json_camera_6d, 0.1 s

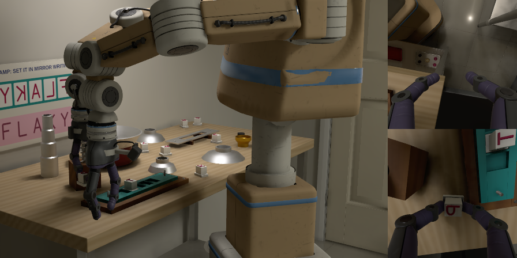R -284 120 1521, -2 98 21, 67 17 -73, 21, tips 0 -18 145, 0 20 146. L -185 162 1211, 0 98 21, -36 19 -91, 41, tips 0 29 146, 0 -28 146. Base. Camera 1280, 1 -98 -21
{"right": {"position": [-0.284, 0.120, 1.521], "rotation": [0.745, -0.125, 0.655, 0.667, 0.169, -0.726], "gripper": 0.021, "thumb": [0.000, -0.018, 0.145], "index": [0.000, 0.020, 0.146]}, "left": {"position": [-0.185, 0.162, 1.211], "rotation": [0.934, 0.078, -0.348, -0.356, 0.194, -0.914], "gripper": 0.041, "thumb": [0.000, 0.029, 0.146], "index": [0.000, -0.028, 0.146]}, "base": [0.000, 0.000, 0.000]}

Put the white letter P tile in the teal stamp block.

{"right": {"position": [-0.232, 0.101, 1.540], "rotation": [0.697, -0.145, 0.702, 0.717, 0.150, -0.681], "gripper": 0.006, "thumb": [0.000, -0.009, 0.142], "index": [0.000, 0.006, 0.141]}, "left": {"position": [-0.185, 0.162, 1.211], "rotation": [0.934, 0.079, -0.348, -0.357, 0.193, -0.914], "gripper": 0.041, "thumb": [0.000, 0.029, 0.146], "index": [0.000, -0.028, 0.147]}, "base": [0.000, 0.000, 0.000]}
